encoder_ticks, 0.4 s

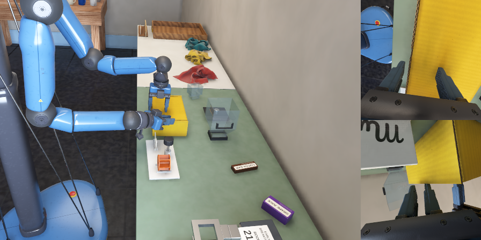R joints 0 -14 97 57 -23 -62, 534 -142 101, 89 33 -33, -35 94 0, 18. L joints -29 26 75 1 -103 -76, 513 -26 97, -5 2 -100, 97 -25 -5, 66. Torso joints 746. Base. Camera 102 -1212 837, 35 77 -54, 93 -36 9
2050,1886,3154,2697,1781,1347,18,1720,2340,2896,2056,872,1189,66,746,0,0,2048

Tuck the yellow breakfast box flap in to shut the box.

2119,1873,3255,2562,1659,1439,40,1724,2309,3009,2067,812,1221,66,746,0,0,2048
